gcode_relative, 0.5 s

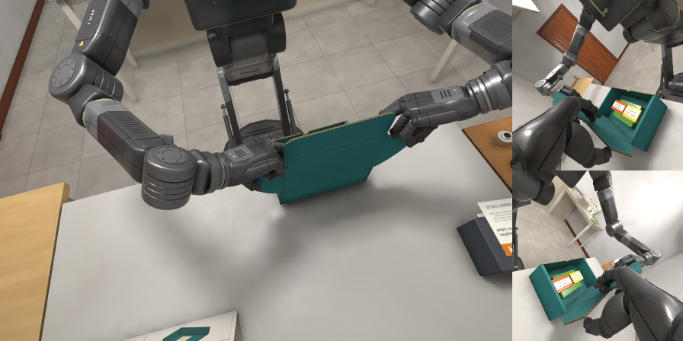R 514 -41 999, 4 31 -95, -47 84 26, 56, tips 15 12 124, 24 83 126, 7 82 126, -10 40 66, -22 40 59. L 500 228 1001, 7 -31 -95, 40 88 -26, 55, tips 15 -12 124, 24 -82 125, 6 -82 125, -10 -40 66, -21 -39 60. Base. Camera 763 -57 1467, -49 -1 -87, 20 97 -12

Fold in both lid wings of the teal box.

T1 G91 G1 X-12.7 Y2.0 Z0.0 A4.2 B0.7 C-19.5 S56.4
T1 M100 (thumb) 0.0 -4.8 0.0
T1 M100 (index) 0.0 -0.9 0.0
T1 M100 (middle) -0.9 1.2 0.3
T1 M100 (ring) 0.0 0.5 0.5
T1 M100 (little) 0.8 0.0 0.0
T2 G91 G1 X-12.2 Y-3.8 Z0.3 A-4.0 B0.6 C19.4 S55.3
